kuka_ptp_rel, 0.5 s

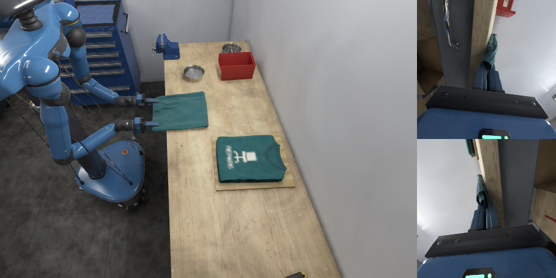R joints -40 -27 117 -83 -42 -5, 444 -104 892, 100 -3 -9, -9 1 -100, 8. L joints -39 -26 116 -82 -38 -6, 449 90 892, 100 -3 -9, 9 0 100, 8. Torso joints 627. Base. Camera 597 -1021 1991, 10 57 -81, 99 -14 3

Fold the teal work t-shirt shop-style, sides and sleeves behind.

R: PTP_REL {A1 -2.66, A2 -1.64, A3 1.18, A4 -0.78, A5 -2.58, A6 1.12}
R: GRIP(4.4)
L: PTP_REL {A1 -2.22, A2 -1.54, A3 1.24, A4 -0.67, A5 -2.16, A6 0.89}
L: GRIP(4.1)
